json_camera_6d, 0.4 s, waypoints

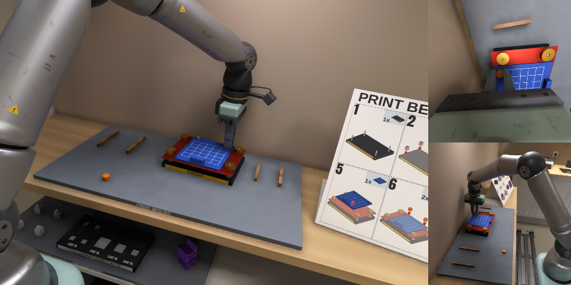R 41 -1 755, -10 88 46, -32 41 -85, 15. Camera 1261, 9 -88 -46
{"arm": {"position": [0.041, -0.001, 0.755], "rotation": [0.941, 0.233, -0.245, -0.323, 0.409, -0.853], "gripper": 0.015}}

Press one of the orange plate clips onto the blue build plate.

{"arm": {"position": [0.040, 0.006, 0.759], "rotation": [0.941, 0.232, -0.246, -0.323, 0.408, -0.854], "gripper": 0.000}}
